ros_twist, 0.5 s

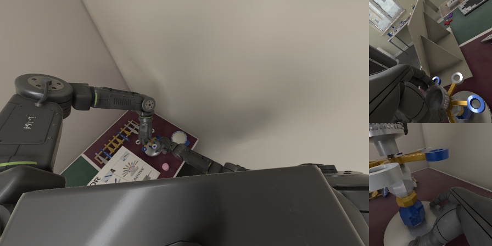R 389 148 26, -6 77 -64, 100 7 0, 49, tips 17 -2 105, 16 81 106, 6 38 53, -8 36 47, -18 35 43. L 383 173 171, 0 -1 -100, 97 -26 0, 39, tips 15 -10 105, 20 -62 105, 5 -61 105, -8 -34 51, -17 -33 46. Base. Head -5 61. Camera 117 -6 781, 48 -4 -87, -9 -100 0

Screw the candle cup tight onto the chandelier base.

right_twist: {linear: {x: 0.000, y: -0.001, z: 0.000}, angular: {x: 0.00, y: 0.00, z: 0.00}}
right_gripper: {position: 0.034}
right_thumb: {thumb_x: 0.000, thumb_y: 0.000, thumb_z: 0.000}
right_index: {index_x: 0.000, index_y: 0.000, index_z: 0.000}
right_middle: {middle_x: 0.000, middle_y: 0.000, middle_z: 0.000}
right_ring: {ring_x: 0.000, ring_y: 0.000, ring_z: 0.000}
right_little: {little_x: 0.000, little_y: 0.000, little_z: 0.000}
left_twist: {linear: {x: 0.003, y: 0.002, z: 0.000}, angular: {x: -0.01, y: -0.01, z: -1.67}}
left_gripper: {position: 0.024}
left_thumb: {thumb_x: -0.003, thumb_y: -0.002, thumb_z: -0.002}
left_index: {index_x: 0.000, index_y: 0.000, index_z: 0.000}
left_middle: {middle_x: 0.000, middle_y: 0.000, middle_z: 0.000}
left_ring: {ring_x: 0.000, ring_y: -0.002, ring_z: -0.006}
left_little: {little_x: -0.001, little_y: -0.002, little_z: -0.003}
cmd_vel: {linear: {x: 0.000, y: 0.000}, angular: {z: 0.000}}
head: {pan: 0.00, tilt: 0.00}
